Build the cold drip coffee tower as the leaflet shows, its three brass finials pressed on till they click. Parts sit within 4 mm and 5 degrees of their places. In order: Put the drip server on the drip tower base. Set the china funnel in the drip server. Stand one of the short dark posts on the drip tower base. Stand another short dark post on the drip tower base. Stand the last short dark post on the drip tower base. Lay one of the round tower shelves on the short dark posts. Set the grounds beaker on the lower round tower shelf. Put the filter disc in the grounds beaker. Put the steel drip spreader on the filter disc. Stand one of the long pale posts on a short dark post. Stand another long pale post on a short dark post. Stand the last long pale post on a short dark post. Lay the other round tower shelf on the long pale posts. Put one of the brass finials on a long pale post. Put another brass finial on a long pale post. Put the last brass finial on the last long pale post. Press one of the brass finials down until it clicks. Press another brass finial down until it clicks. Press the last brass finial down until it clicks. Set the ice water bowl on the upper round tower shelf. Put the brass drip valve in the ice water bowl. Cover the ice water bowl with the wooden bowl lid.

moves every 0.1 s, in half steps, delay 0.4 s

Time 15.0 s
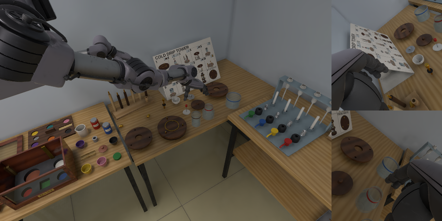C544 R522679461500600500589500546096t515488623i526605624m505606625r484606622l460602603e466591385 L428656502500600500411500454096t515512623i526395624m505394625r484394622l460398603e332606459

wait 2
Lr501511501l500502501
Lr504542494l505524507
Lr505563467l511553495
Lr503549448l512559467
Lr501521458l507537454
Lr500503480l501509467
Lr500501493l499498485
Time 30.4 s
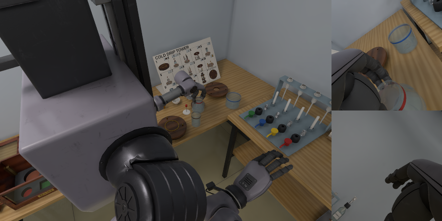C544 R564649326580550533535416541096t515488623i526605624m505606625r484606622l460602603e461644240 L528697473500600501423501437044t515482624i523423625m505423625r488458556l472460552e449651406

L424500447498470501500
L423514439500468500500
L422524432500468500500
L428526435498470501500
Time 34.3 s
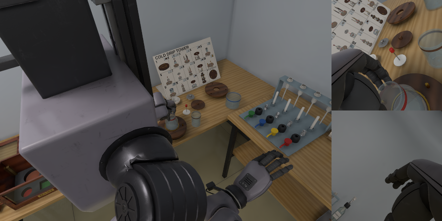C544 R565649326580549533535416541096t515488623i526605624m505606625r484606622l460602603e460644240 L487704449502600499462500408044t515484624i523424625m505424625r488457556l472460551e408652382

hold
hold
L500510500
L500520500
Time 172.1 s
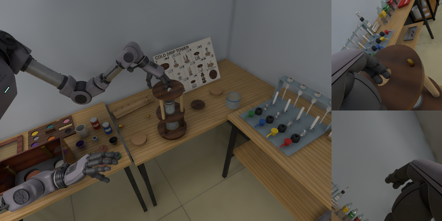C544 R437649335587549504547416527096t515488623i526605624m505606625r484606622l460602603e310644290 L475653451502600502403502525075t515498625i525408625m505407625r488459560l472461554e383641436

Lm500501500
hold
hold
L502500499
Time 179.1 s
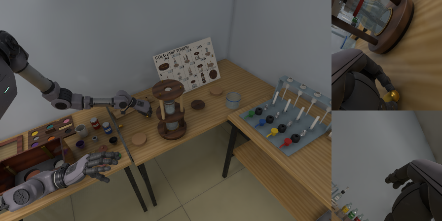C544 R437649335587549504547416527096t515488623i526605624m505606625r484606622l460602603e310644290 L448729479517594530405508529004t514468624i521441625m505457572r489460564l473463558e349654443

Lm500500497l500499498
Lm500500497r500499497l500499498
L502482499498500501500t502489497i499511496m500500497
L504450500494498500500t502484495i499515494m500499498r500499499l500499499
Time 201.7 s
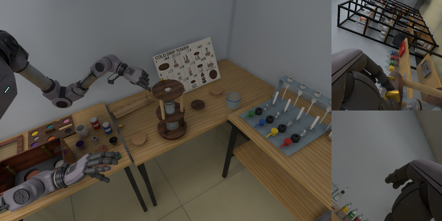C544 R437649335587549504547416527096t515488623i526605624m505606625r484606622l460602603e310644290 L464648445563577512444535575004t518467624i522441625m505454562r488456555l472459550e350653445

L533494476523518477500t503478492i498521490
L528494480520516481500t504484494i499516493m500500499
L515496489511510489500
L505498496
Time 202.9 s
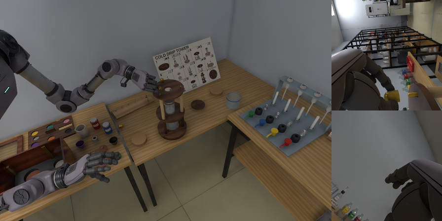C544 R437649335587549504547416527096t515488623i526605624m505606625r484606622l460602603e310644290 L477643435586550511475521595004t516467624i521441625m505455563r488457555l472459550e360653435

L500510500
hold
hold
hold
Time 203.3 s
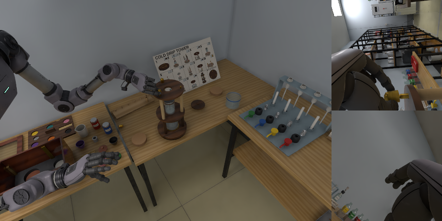C544 R437649335587549504547416527096t515488623i526605624m505606625r484606622l460602603e310644290 L476647435588546509476527593004t516467624i521441625m505455563r488457555l472459550e355654438

L500506500
L500512500t502487496i499512496
Lt501496499i500504499
Lt500501500i500499500
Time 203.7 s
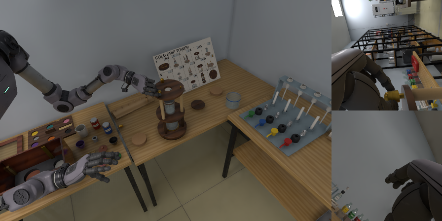C544 R437649335587549504547416527096t515488623i526605624m505606625r484606622l460602603e310644290 L476648435588546509476527593004t516467624i521441625m505455563r488457555l472459550e354654438

hold
Lt500501500
Li500500499
Lt500503500i500497500
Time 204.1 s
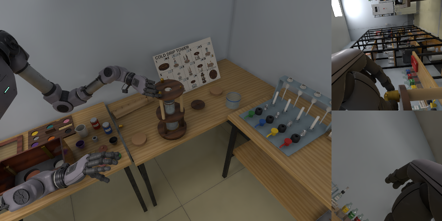C544 R437649335587549504547416527096t515488623i526605624m505606625r484606622l460602603e310644290 L476650435588546509476527593005t516468624i522440626m505455563r488457555l472459550e354654438

Lt501507500i501493500m500501503r500501503l500501502
Lt500506500i501493500m500501506r500501505l500501504
Lm500500506r500501505l500501504
Lt499501500m500500506r500501506l500501505
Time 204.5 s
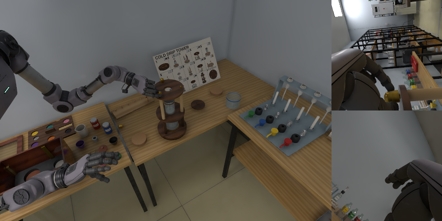C544 R437649335587549504547416527096t515488623i526605624m505606625r484606622l460602603e310644290 L476650435588546509476527593008t516470625i522439625m505455563r488457555l472459550e354654438

Lm500500505r500501505l500501504
L498496501t499502500i500498501m500501504r500501504l500501503
L490476502498498505500t500504500i501496501l500501502
L476462505497496510500i500497500m500500501l500501502
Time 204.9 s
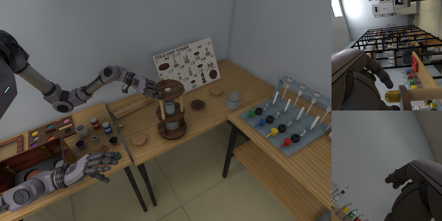C544 R437649335587549504547416527096t515488623i526605624m505606625r484606622l460602603e310644290 L476650435588546509476527593017t516476625i522432625m505456569r488459561l472460555e354654438

L451488513494494518500t500502500r500500501
L427528522490492528500
L415552524490488532500
L419556525489488531500
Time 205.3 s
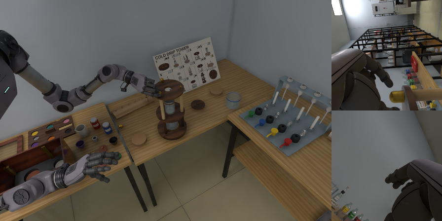C544 R437649335587549504547416527096t515488623i526605624m505606625r484606622l460602603e310644290 L475646435587548509475527593021t515478625i523428626m505457574r489460565l473462559e354654438

L422560526489488531500
L425564529489488531500
L433566527491488530500
L439570525491488530500
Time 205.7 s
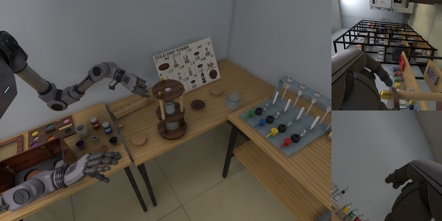C544 R437649335587550504547416527096t515488623i526605624m505606625r484606622l460602603e310644290 L459653439576565511463527589022t515480625i523428625m505457574r489460566l473462560e344655442

L447564524493490525500
L455558523494492522500
L453564523492490523500
L448572526491488525500
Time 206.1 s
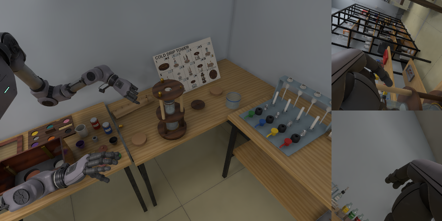C544 R437649335587550504547416527096t515488623i526605624m505606625r484606622l460602603e310644290 L443667445558580512450525583022t515480625i523428625m505457574r489460566l473462560e329653451

L440578529490488528500
L440578529491488530500
L440578529491486530500
L440578527491486530500
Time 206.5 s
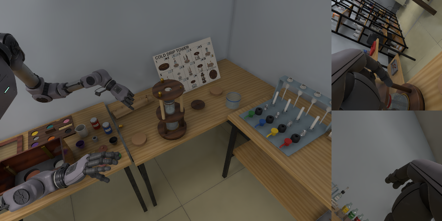C544 R437649335587549504547416527096t515488623i526605624m505606625r484606622l460602603e310644290 L432682450543590510440520577022t515480625i523428625m505457574r489460566l473462560e320650456

L440578527491486530500
L443574525492488527500
L453560522494490522500
L464546517494492518500
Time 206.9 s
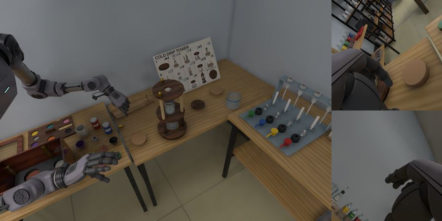C544 R437649335587549504547416527096t515488623i526605624m505606625r484606622l460602603e310644290 L418699456522597506429511570022t515480625i523428625m505457574r489460566l473462560e313647460

L480526508496496510500
hold
hold
hold
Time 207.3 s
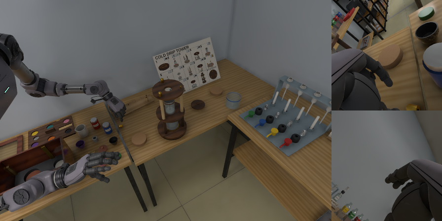C544 R437649335587549504547416527096t515488623i526605624m505606625r484606622l460602603e310644290 L406713461503600501422502563022t515480625i523428625m505457574r489460566l473462560e311645462

L510502503496508510500t500498500
L517504504489516522500t500493499i499506499r500500499l500500499
L525504507487520527500t500498500i500501500r500501500l500501500
L522504506487520527500t500496499i500503499r500501500l500500499
L519506505487520527500t500502500i500499500r500500501l500500501
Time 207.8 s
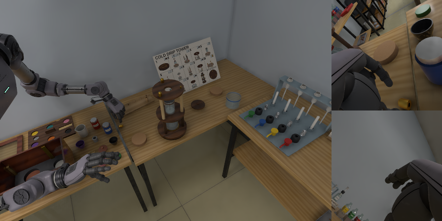C544 R437649335587549504547416527096t515488623i526605624m505606625r484606622l460602603e310644290 L404716461500600500422500562022t515480625i523428625m505457574r489460566l473462560e311645462

L520506502487520525500
L523504503487520525500i500499501
L521504504487520527500
L519506503489518526500l500500499
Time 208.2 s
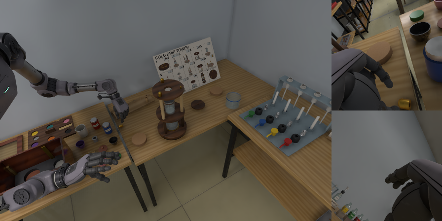C544 R437649335587549504547416527096t515488623i526605624m505606625r484606622l460602603e310644290 L408717462482598492431493572017t515475624i522431625m505457574r489461566l473463559e327648463

L518504501491516521500
L509502501495510513500
hold
hold
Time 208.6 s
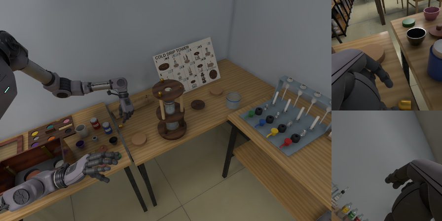C544 R437649335587549504547416527096t515488623i526605624m505606625r484606622l460602603e310644290 L411718463462592486444489582019t515477624i523430626m505457574r489460567l473462560e348648460

hold
L490520496502498499500
L480538493502494499500
L470548491
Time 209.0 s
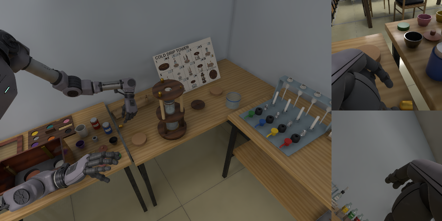C544 R437649335587549504547416527096t515488623i526605624m505606625r484606622l460602603e310644290 L413718463452586485452488587019t515477624i523430626m505457574r489460567l473462559e361646458

L475542491
L482534494
L488524496
L491514499
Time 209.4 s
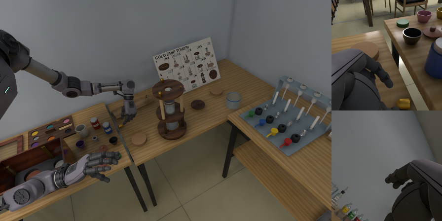C544 R437649335587549504547416527096t515488623i526605624m505606625r484606622l460602603e310644290 L411722462452587485450487586019t515477624i523430626m505457574r489460567l473462559e359647457

hold
hold
Lt500499500i500502500
Lt500496500i500505500
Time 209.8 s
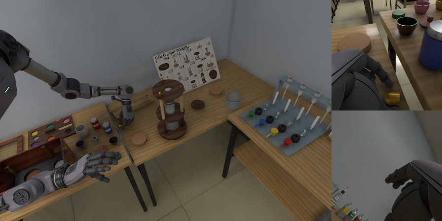C544 R437649335587549504547416527096t515488623i526605624m505606625r484606622l460602603e310644290 L406730461452587485450488586019t515477624i523430626m505457574r489460567l473462559e359648456

L498502501
Lt500496500i500506500
L498502501t500497500i500506500
Lt500497501i500506500
Lt500497500i500506499
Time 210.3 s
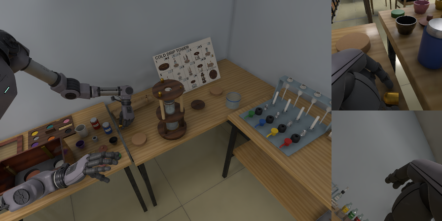C544 R437649335587549504547416527096t515488623i526605624m505606625r484606622l460602603e310644290 L406730460453587485450488586015t515475624i522433626m505457574r489460567l473462559e359648456

Lt500496500i500507500
Lt500499500i500502500
Lt500493498i499507497r500500499
Lt501486496i499513495m500500497r500500497l500500498
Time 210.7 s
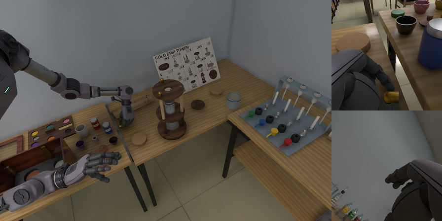C544 R437649335587549504547416527096t515488623i526605624m505606625r484606622l460602603e310644290 L406730460453587485450488586009t515471625i522438626m505457574r489460567l473462559e359648455

Lt502482494i499517493
Lt502489497i499511496m500500497r500500497l500500497
Lt502491498i499509497m500500497r500500497
Lt502494499i499507498m500500497r500500497l500500498
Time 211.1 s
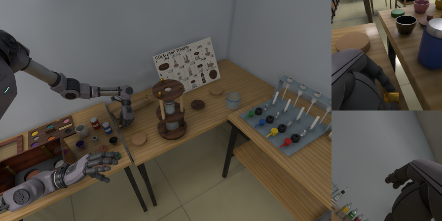C544 R437649335587549504547416527096t515488623i526605624m505606625r484606622l460602603e310644290 L406730460453587485450488586006t515470624i522441626m505457574r489460566l473462559e359648455

Lm500500497r500500497l500500498
Lt502492498i499508497m500500497r500500497l500500498
L500496500t502488496i499512495m500500497l500499498
L508466499500500496500t503481494i499518492m500500497r500499498l500499498
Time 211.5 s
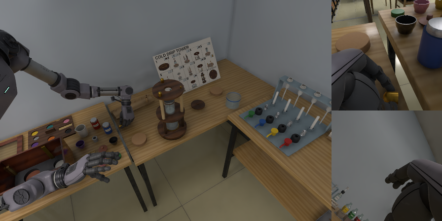C544 R437649335587549504547416527096t515488623i526605624m505606625r484606622l460602603e310644290 L406730460453587485450488586005t514469624i521441626m505456569r489460562l473462556e359648455

L517434495503500490500t503484495i499515494m500499498
L537416489507500480500t504482494i499518492m500499498r500499498l500499499
L554414480509498470500t504478492i498521490r500499499l500499499
L566410477511498463500t505475490i498524488r500499499
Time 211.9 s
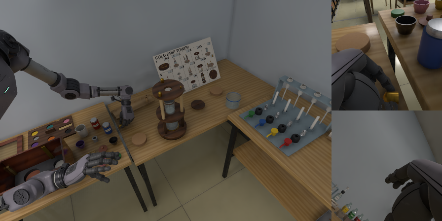C544 R437649335587549504547416527096t515488623i526605624m505606625r484606622l460602603e310644290 L406729460453587485450488586005t514469624i521442625m505456566r489460559l473462553e358648456

L568412476511500463500t506472489i498527486r500499499l500499499
L564412478509500464500t507469487i498530484r500499499
L563412479509500464500t507466485i497533481
L561408479512500465500t507466484
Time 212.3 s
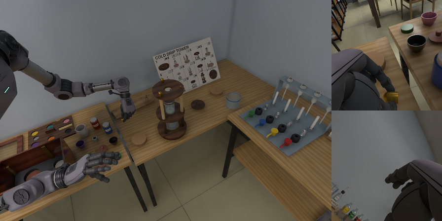C544 R437649335587549504547416527096t515488623i526605624m505606625r484606622l460602603e310644290 L416712458469594490447491585004t513468624i521442625m505455563r488458557l472461552e348649458

L559406480510500466500t508467484
L555406482508500466500t510467484
L550408484509500470500
L543418484508500473500
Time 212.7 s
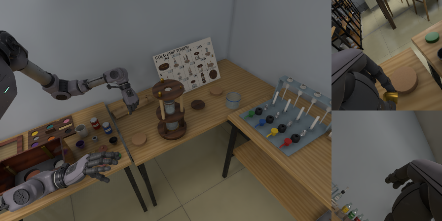C544 R437649335587549504547416527096t515488623i526605624m505606625r484606622l460602603e310644290 L430693454495600499446498584003t512467624i521442625m505455563r488457556l472460551e345650458

L541424485507500475500
L544424486509500475500
L551420488510500472500t512468485i498534480
L564422487510500468500
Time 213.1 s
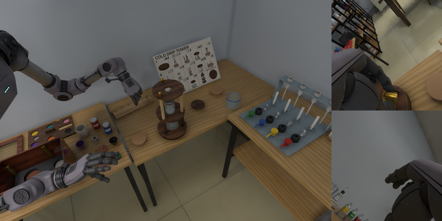C544 R437649335587549504547416527096t515488623i526605624m505606625r484606622l460602603e310644290 L443673450518598506447505584002t511466623i521442625m505455563r488457556l472460551e347650456

L575428488511500463500
L584442489511500463500
L592456492513500462500
L598476496513500462500
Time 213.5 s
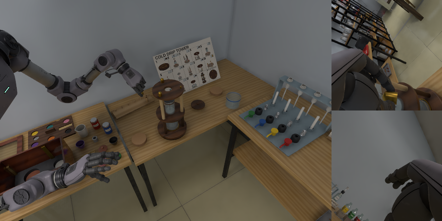C544 R437649335587549504547416527096t515488623i526605624m505606625r484606622l460602603e310644290 L454656448537592513448509585002t512466623i521442625m505455563r488457556l472460551e354650452

L602490497513502462500
L608500499513502462500
L604504500512500465500
L587504501509500470500
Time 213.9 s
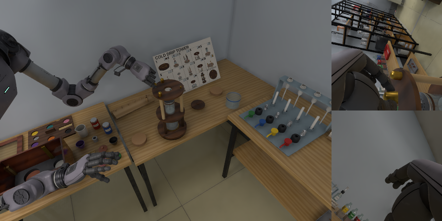C544 R437649335587549504547416527096t515488623i526605624m505606625r484606622l460602603e310644290 L473644446560577520452516586003t514467624i521442625m505455563r488457556l472460551e366649442

L567504500508500477500
L537504500505500487500
hold
L499502503499500498500t508470487i498531483
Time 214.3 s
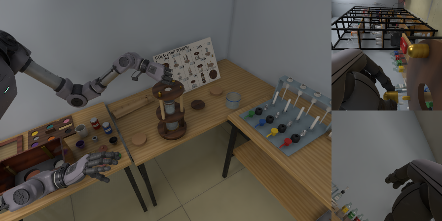C544 R437649335587549504547416527096t515488623i526605624m505606625r484606622l460602603e310644290 L496643446578557525457520588003t515467624i521442625m505455563r488457556l472460551e376645436

Lt507478491i498524488m500499499r500499499l500499499
Lt506486496i498517493
Lt505485495
L500500500488500496500
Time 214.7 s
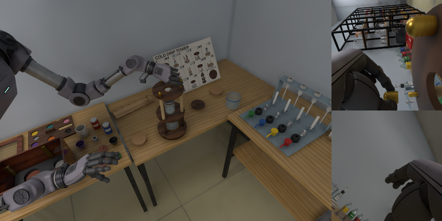C544 R437649335587549504547416527096t515488623i526605624m505606625r484606622l460602603e310644290 L503643447582550526459521589003t515467624i521442625m505455563r488457556l472460551e381643435

L498500501478500494500t502483495r500500501
L499500503483500496500
L500500500493500499500
hold
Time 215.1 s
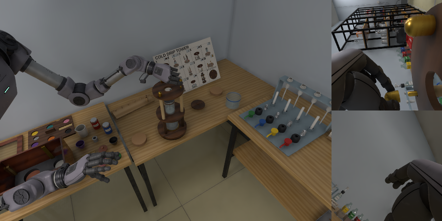C544 R437649335587549504547416527096t515488623i526605624m505606625r484606622l460602603e310644290 L503643447583550526459522589006t518469624i521442625m505454562r488456555l472459550e380643435

hold
Lt501483494l500501501
hold
hold
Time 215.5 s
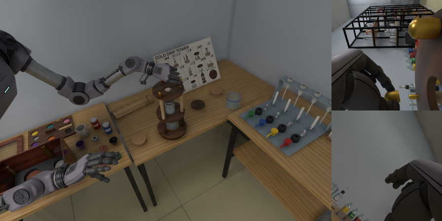C544 R437649335587549504547416527096t515488623i526605624m505606625r484606622l460602603e310644290 L503643447584550521460532586006t518469625i521442625m505454562r488456556l472459550e379644438

L500502500
hold
hold
hold
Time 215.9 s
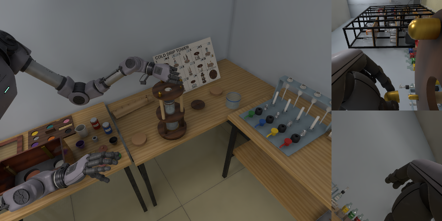C544 R437649335587549504547416527096t515488623i526605624m505606625r484606622l460602603e310644290 L503643447584550521460532586005t516468624i521442625m505454562r488456556l472460551e379644438

L498510496510500503500
L498522494518500506500
L500526496513500505500
L500520500
L500510500
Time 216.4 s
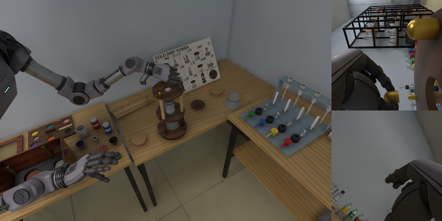C544 R437649335587549504547416527096t515488623i526605624m505606625r484606622l460602603e310644290 L503643447584550521460532586005t516468624i521442625m505454562r488456556l472460551e379644438

L500504500
hold
hold
Lt502484495
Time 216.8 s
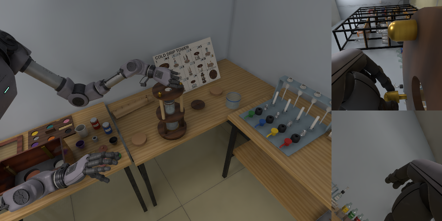C544 R437649335587549504547416527096t515488623i526605624m505606625r484606622l460602603e310644290 L503647446583551525459524588005t516468624i521442625m505454562r488456556l472460551e379644435

hold
L500504500
L500510500
L500510500t501492498i499508497
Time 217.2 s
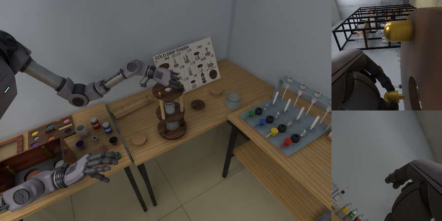C544 R437649335587549504547416527096t515488623i526605624m505606625r484606622l460602603e310644290 L503648446583551525459524588005t516468624i521442625m505454562r488456556l472460551e379644435

L500506500t501500500i500501500
Lt500501500i500499500
hold
Lt500500499i500499500
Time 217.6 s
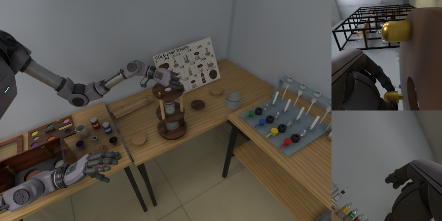C544 R437649335587549504547416527096t515488623i526605624m505606625r484606622l460602603e310644290 L503649446583551525459524588005t515468624i521442625m505454562r488456556l472460551e379644435

Lt500501500
Lt500505500i500495500m500500501
Lt500507500i501492499m500501505r500502504l500501504
Lt500505500i501493500m500502507r500503506
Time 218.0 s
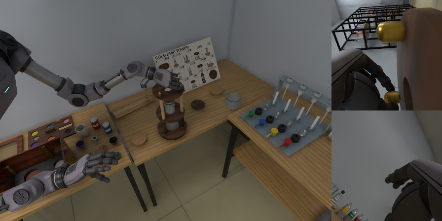C544 R437649335587549504547416527096t515488623i526605624m505606625r484606622l460602603e310644290 L503650446583551525459524588008t515470624i522440626m505454562r488456556l472460551e378644435

Lt500501500m500502507r500503507l500501505
Lm500500506r500501505l500501504
Lm500500505r500500504l500501504
L500490500
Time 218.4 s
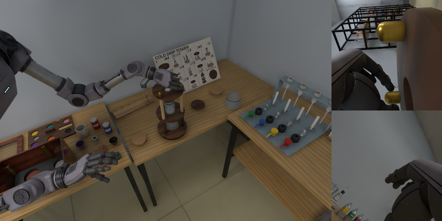C544 R437649335587549504547416527096t515488623i526605624m505606625r484606622l460602603e310644290 L503650446583551525459524588014t515475624i522435626m505455564r488457557l472460552e378644435

L500474500r500500502
L500464500
L500466500
L500476500
